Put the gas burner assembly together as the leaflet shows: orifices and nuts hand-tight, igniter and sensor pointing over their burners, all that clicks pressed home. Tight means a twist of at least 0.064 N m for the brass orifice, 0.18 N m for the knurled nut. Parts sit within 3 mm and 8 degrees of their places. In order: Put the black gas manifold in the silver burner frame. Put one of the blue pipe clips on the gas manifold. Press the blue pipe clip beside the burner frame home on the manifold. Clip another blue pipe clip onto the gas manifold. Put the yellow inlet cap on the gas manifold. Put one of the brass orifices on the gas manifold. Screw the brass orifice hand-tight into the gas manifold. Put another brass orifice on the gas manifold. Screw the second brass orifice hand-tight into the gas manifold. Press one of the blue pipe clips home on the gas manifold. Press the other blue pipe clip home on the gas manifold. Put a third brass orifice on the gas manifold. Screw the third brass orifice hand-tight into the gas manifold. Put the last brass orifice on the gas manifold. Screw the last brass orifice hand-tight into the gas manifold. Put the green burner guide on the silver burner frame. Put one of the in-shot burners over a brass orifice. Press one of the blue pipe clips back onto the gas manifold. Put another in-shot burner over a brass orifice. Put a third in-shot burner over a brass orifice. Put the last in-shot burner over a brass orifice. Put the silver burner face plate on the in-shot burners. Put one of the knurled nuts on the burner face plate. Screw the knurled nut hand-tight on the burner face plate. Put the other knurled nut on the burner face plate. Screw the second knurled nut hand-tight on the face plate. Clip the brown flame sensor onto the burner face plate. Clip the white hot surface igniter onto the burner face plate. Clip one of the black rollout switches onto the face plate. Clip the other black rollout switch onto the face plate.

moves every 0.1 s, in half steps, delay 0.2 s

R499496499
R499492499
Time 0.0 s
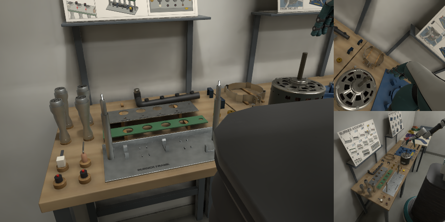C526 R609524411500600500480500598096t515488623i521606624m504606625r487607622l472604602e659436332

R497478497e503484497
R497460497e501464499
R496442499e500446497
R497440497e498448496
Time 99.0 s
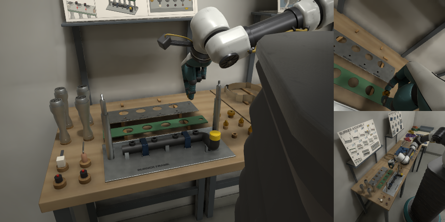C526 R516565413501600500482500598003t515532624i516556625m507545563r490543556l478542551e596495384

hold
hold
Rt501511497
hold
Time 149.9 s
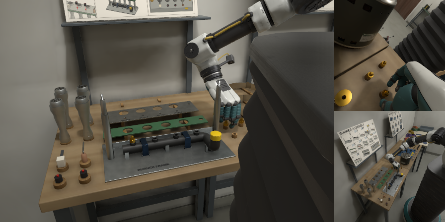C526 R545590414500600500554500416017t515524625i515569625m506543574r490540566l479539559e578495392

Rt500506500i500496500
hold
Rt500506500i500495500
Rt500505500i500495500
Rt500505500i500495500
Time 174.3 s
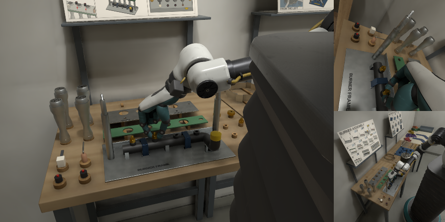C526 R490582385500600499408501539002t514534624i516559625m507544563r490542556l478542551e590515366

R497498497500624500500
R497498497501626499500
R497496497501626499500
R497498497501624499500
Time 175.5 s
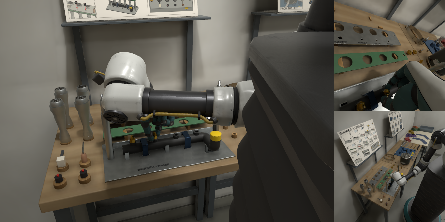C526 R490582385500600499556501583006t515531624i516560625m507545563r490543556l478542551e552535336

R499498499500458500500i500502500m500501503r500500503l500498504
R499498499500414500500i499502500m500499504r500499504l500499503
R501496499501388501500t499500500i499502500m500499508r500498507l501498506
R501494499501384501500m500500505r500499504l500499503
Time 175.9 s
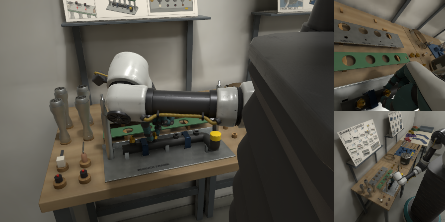C526 R490582385500600499550501587007t516531624i516561625m507545564r490543557l478541551e554535336

R500496497501384501500m500501504r500501503l500500503
R498498496501382501500m499500502r500500502l500500502
R497498497501382501500m499500502l501499502
R497496497499382501500m500500502l501500501
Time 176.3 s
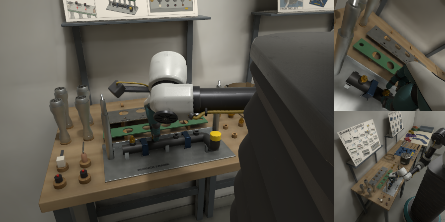C526 R490582385501600499476501597008t515530624i515563625m507544571r490541563l478540557e574532339

R498496496499382501500t500499500m500500502r500499501l501500501
R498496496499386501500r500499501l500500501
R498496496499396501500r500499501
R497496497499406501500r500500501
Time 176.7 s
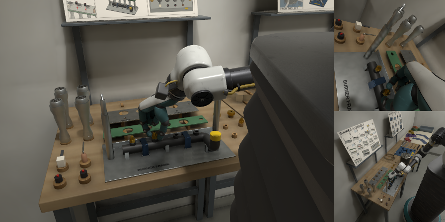C526 R490583385501600500415501552008t515530624i515563625m506544573r490541565l479539559e589521358

R497496497499416501500
R497496497499420501500
R497496497499422501500
R500496497500420500500
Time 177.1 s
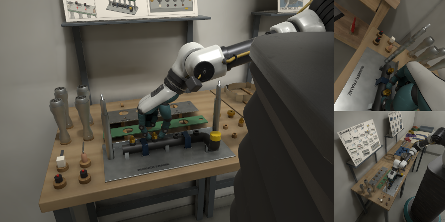C526 R490583384500600501401500484009t515530624i515563625m506544574r490540566l479539559e588508377

R500496497499418499500
R498494496497414500500
R497494494497430500500t500504500i500495500
hold
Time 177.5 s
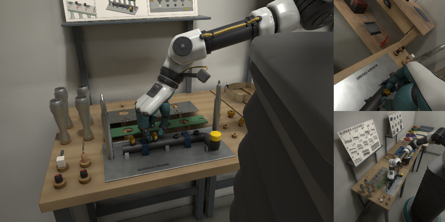C526 R490583384500600501423501436009t515530624i515563625m506544574r490540566l479539559e580502386

R500498497499508499500
R500498500500548500500t500501499i500498499
R500500500500574500500t501505498i501495498m500500498r500500498l500500498
R500500497500582500500t501505499i501494498m500500497r500500497l501500497
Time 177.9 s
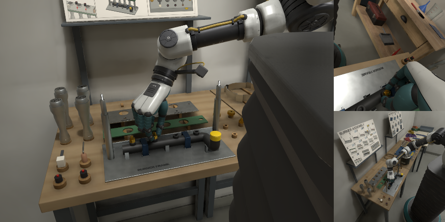C526 R490582384500600500434500425005t515532624i516559626m506544574r490540566l479539559e574504386

R500498497500580500500t501506499i501493498m500500497
R499496499500578500500t501507499i501492498m500500497r500500497l501501497
R499498499501580501500t501508498i501491497m500500497r500500497
R497498497501580501500i502490496m500500497r500500497l500500498
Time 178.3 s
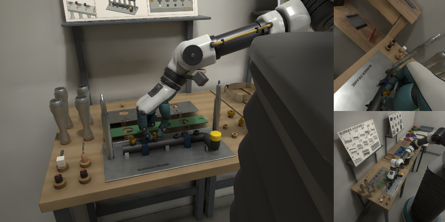C526 R490583384501600500405500468004t515533624i516559625m506544571r490540563l479539557e584503384

R500498497501584501500t502509497m500500497r500500497l500500498
R499498499501596499500m500500497l500500498
R499498499501608499500m500500497r500501497l500501498
R499498499501616499500
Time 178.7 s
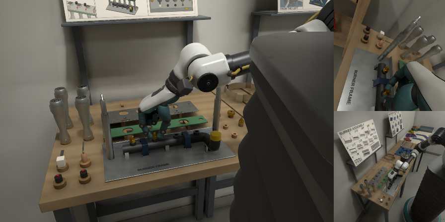C526 R490582384500600499402500522003t515533624i516559625m506544567r491540559l479540554e590512371

R499498499503618500500t501508498m500500497l500501499
R499498499501618499500i501490497m500501498r499501499l500501499
R500498500501616499500
R500498500500616497500
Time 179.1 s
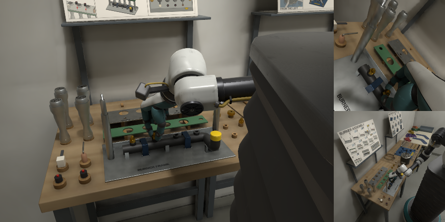C526 R490583384499600499444500583003t515533624i517559625m506545564r491541557l478541552e585527349

R500498497500618497500i501491497r500502499
R500498497500618497500
R500498497500610497500t501507498i501493498r500501500
R500496497500572497500t500502499i500498499r500499500
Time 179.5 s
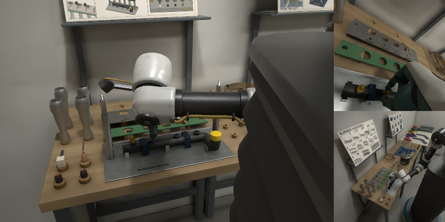C526 R490583385499600499509501600004t515533624i516558625m506545563r490542556l478542551e566534336

R500496497500534497500t500499500i500501500
Rt501497500i500503500r500499500
Rt501496500i500504500
hold
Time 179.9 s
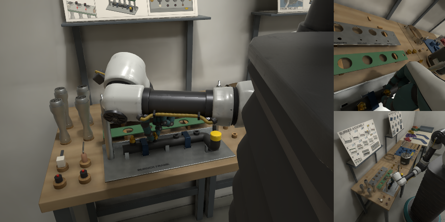C526 R490583385499600500557501582005t514532624i516559625m506545563r490542556l478542551e552535336

Ri499503500m500500502r500499502l500499501
Ri499503500m500498506l501497503
Rm500499504r500499506l501498505
Rm500498505r500499504
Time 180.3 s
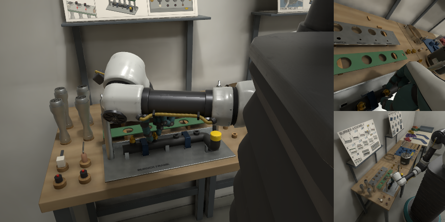C526 R490582385499600500557500582011t515528624i516564625m506545564r490541557l478541552e552535336

Rm500498504
Rm500499504r500500502l500500502
Rr500500502
Rm500501502r500500502l500500502
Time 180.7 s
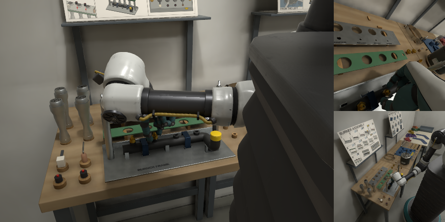C526 R490582385500600500557500582011t515528624i515566625m507542570r490540562l479539556e552535336

R500498497500478500500r500500502l500500502
R500498497500438500500m500501502r500500502
R500498497500406500500
R501496499500392500500
R500496500501390501500
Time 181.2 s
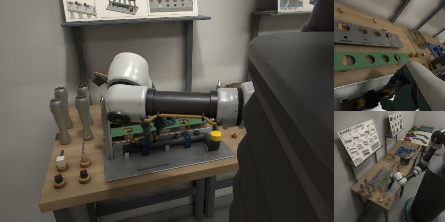C526 R490583384500600499543501590011t515528624i515566625m507543573r490540565l478539559e556535335

R500496497501388501500
R497498497501386501500
R497498497500388503500t500505499i500495499m500500499r500500499l500500499
R497498497499412501500t500500501i500500501m499500500r500500501l501500500
